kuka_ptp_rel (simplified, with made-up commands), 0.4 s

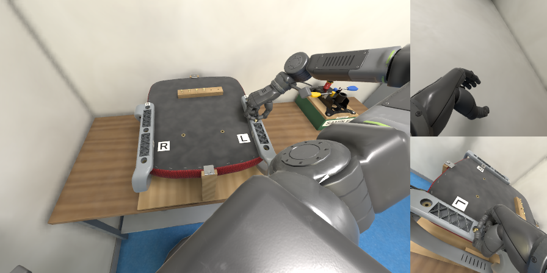R joints 47 114 -71 104 142 -55 -78, 245 -504 267, -6 3 -100, 65 76 -2, 0, tips 17 34 107, 19 55 108, 7 44 67, -10 41 60, -21 40 54. L joints -15 27 -1 131 -61 -23 96, 445 277 353, 95 -8 -29, -30 -23 -93, 60, tips 15 -9 124, 21 -84 125, 4 -84 125, -13 -85 121, -28 -87 109. Torso joints 361. Base. Head -43 50. Camera 47 -54 709, 47 -44 -77, -68 -73 0

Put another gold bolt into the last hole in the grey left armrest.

R: GRIP(7.0)
R: SET_thumb({thumb_x -0.1, thumb_y -2.4, thumb_z 0.4})
R: SET_index({index_x -1.0, index_y 7.3, index_z 0.0})
R: SET_middle({middle_x 0.0, middle_y -1.0, middle_z 4.5})
R: SET_ring({ring_x 0.1, ring_y -1.5, ring_z 4.8})
R: SET_little({little_x -0.4, little_y 0.0, little_z 1.3})
L: GRIP(60.0)
